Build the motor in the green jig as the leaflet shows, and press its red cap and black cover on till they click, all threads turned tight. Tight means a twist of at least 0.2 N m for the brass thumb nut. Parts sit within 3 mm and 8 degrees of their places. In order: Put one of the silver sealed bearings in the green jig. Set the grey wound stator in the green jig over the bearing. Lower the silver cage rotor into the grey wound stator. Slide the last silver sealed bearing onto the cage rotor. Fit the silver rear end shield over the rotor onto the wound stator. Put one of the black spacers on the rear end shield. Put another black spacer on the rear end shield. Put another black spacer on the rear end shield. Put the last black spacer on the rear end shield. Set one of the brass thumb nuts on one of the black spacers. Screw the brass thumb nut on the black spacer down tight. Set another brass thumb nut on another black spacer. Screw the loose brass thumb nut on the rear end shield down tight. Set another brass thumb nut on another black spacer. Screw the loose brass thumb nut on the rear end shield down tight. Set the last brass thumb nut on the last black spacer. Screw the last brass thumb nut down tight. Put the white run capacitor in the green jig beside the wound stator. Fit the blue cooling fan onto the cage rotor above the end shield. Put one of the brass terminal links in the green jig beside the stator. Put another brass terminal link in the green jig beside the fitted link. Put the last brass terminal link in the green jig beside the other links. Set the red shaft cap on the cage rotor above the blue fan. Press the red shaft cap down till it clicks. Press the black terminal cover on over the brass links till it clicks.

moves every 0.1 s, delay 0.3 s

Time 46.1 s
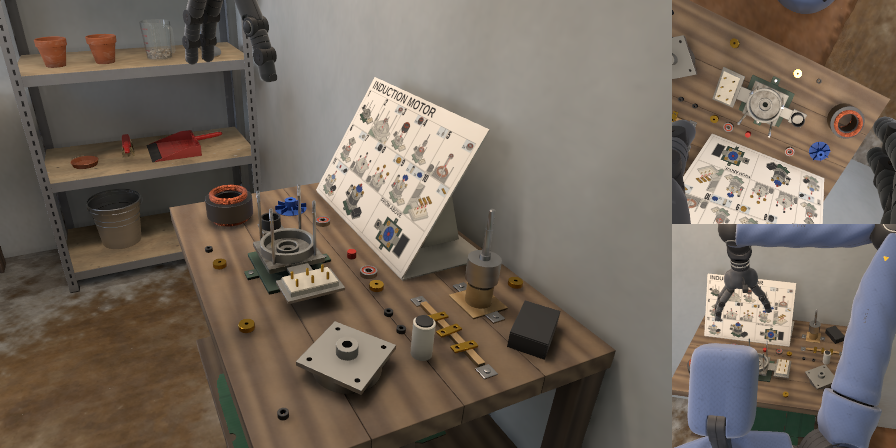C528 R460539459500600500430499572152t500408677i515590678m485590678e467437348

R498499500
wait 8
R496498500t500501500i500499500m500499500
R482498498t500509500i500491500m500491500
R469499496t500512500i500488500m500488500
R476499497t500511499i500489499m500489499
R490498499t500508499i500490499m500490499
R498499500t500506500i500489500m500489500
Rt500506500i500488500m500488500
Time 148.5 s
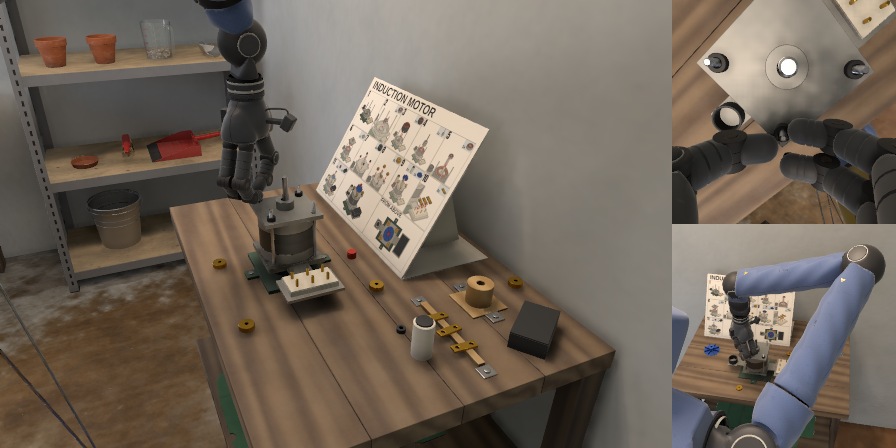C528 R464600465500600500461500408004t500484659i515512661m485508659e475471366

hold
Rt500502499i500497498
Rt500499500i500499500
R499498501t500498500i500502500m500502500
R499497501t500497500i500503500m500503500
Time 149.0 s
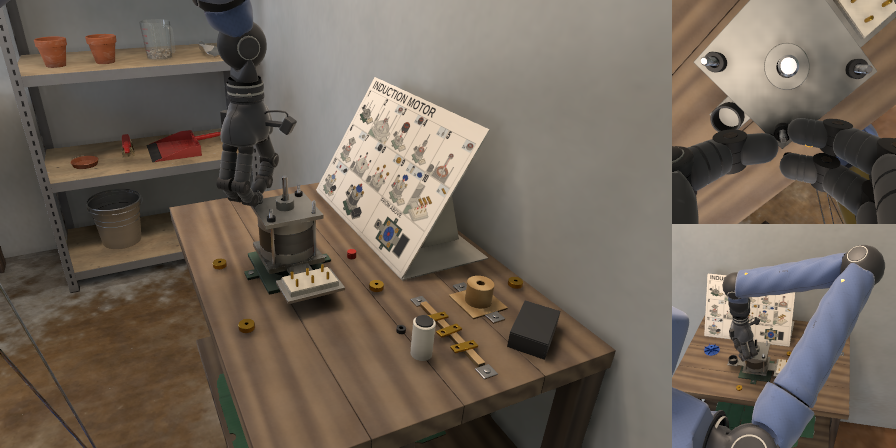C528 R464600465500600500461500408004t500484659i515512661m485508659e476472366

R499492500t500496500i500505500m500505500
R499485500t500490500i500511499m500514500
R501475499t500493500m500514501
R504467496
R513469488500501500500e490486479
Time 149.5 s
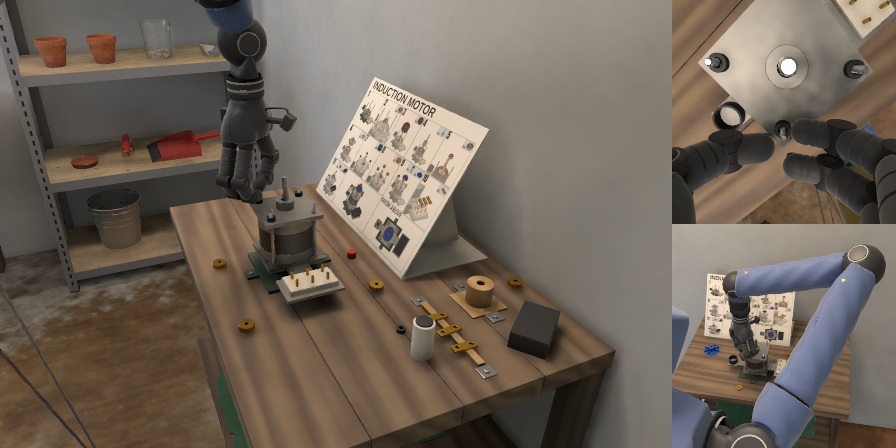C528 R464598465500600500461500408011t500480659i515516661m485512659e475471366

R522476481t500500499e491490474
R532487472500502501500e495499469
R540496466499503500500
R542504464499503500500
R541510465500503500500
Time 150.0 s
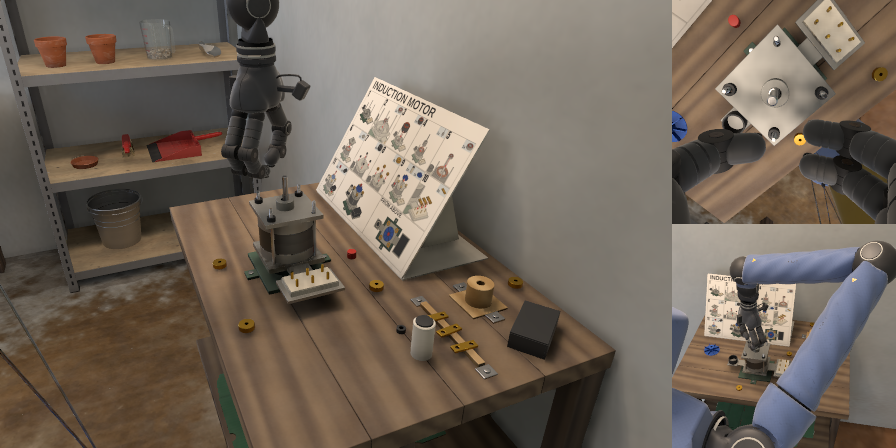C528 R472584458500600501460501408028t500474659i515524660m485524660e470464356

R540515466500503499500e502515474
R539518466499502499500e502514478
R539521467499502499500e504517480
R538525468499503499500e505520482
R536529469e506521484
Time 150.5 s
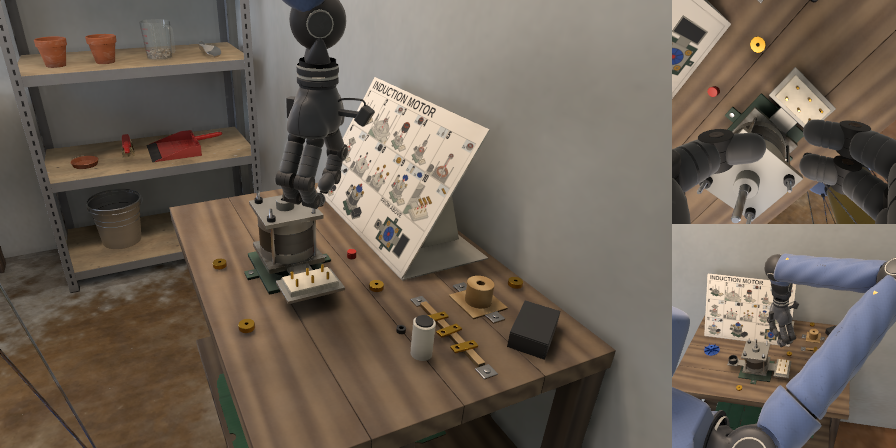C528 R495589438499600501455500411028t500474658i515524660m485524660e470469339

R533532471500502499500e507523486
R530535474500502498500e508524489
R526538477499502498500e511534489
R518536484e512540489
R511533490500501499500
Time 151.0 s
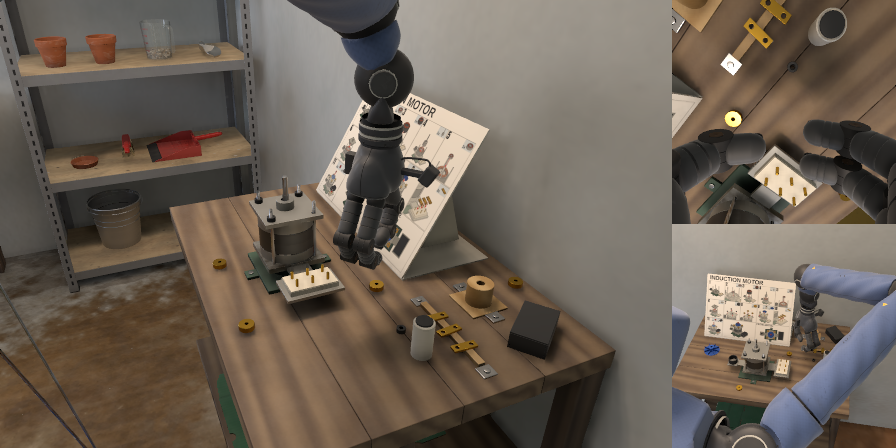C528 R516606421498600500451500413028t500474658i515524660m485524660e473479329

R505522496
R500512500
R498505501
hold
hold
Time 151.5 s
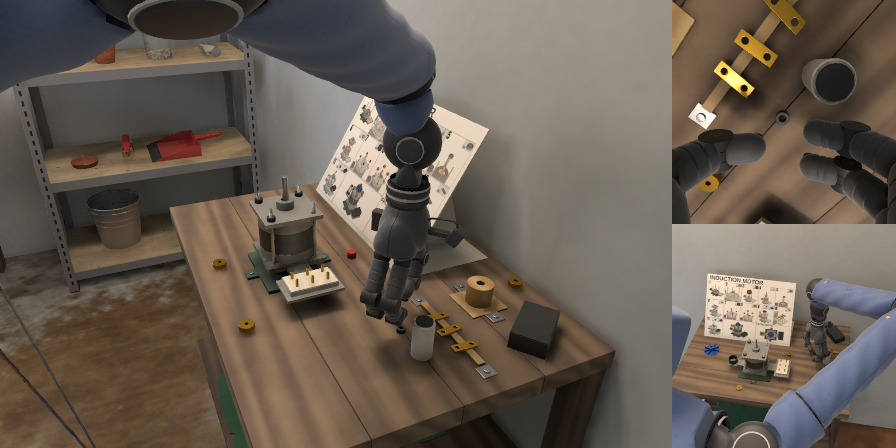C528 R524623414499600500450500414028t500474658i515524660m485524660e477494325

R500504501t500505500i500496500m500496500
R500510501i500495500m500495500
R499515500t500505500i500495500m500495500
R499516500i500495500m500495500
R499512500t500502500i500495500m500495500
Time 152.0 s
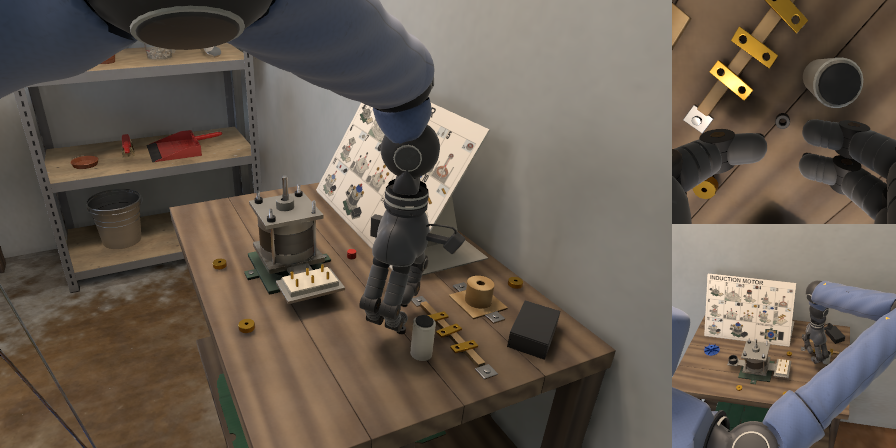C528 R524626414500600500450500414024t500476658i515523660m485523660e478496325

R499506501t500503500i500495500m500495500e503512499
R498502501t500503500i500495500m500495500e502510497
Rt500504500i500495500m500495500
Rt500504500i500495500m500495500
Rt500504500i500495500m500495500
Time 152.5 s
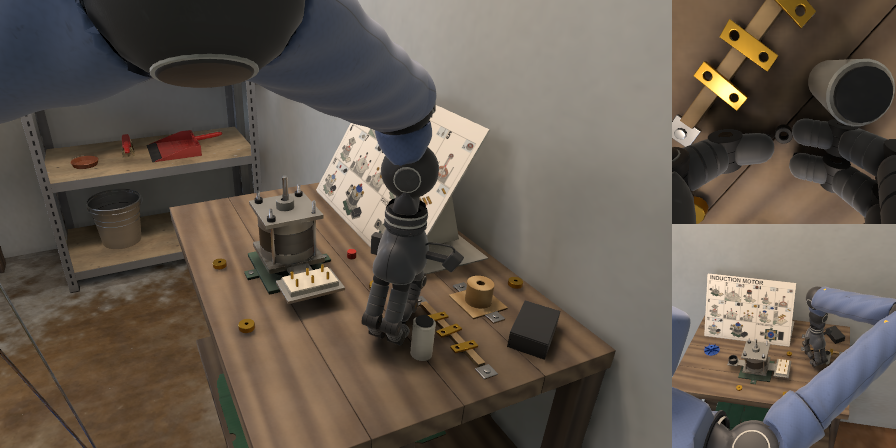C528 R525632414500600500450500414011t500481658i515515660m485515660e480501326

Rt500500499i500499499m500499500
Rt500501498i500497497m500500499
Rt500502498i500496497m500500499
Ri500497498
Rt500504499i500496499m500498500
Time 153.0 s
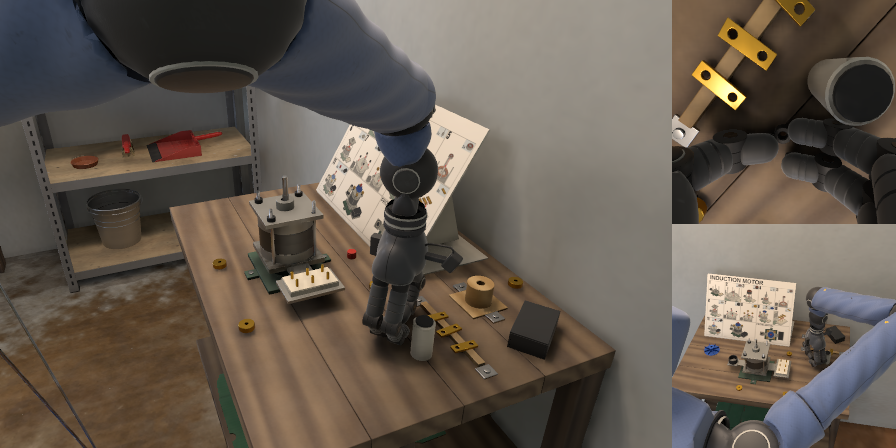C528 R525632414500600500450500414005t500483659i515512661m485509660e480502325

R497491502
R494482506i500496498
R486472516500499500500
R478465525500497500500
R472461532500497500500
